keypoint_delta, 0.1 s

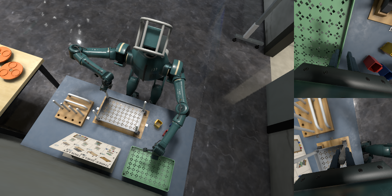R -223 1066 547, -25 96 8, 31 0 95, 16. L 179 1196 89, -1 100 1, 31 0 95, 26. Base. Camera 1949, 9 91 41, 99 -10 0

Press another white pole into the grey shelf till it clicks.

R500506500505499514496499485 L500500500
